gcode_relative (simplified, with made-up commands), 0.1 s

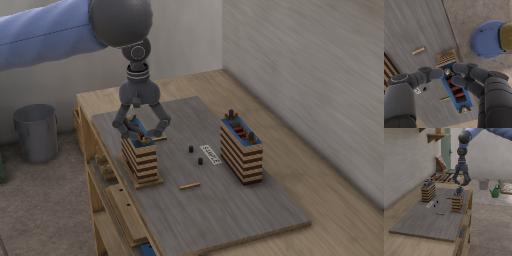R 606 -205 174, 1 1 -100, -90 44 0, 17, tips 0 -20 159, 15 19 160, -15 19 160. Base. Camera 200 -1721 1025, 30 83 -47, 93 -36 -3

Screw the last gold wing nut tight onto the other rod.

G91 G1 X1.3 Y-0.4 Z-0.4 A0.1 B0.0 C10.2 S16.1
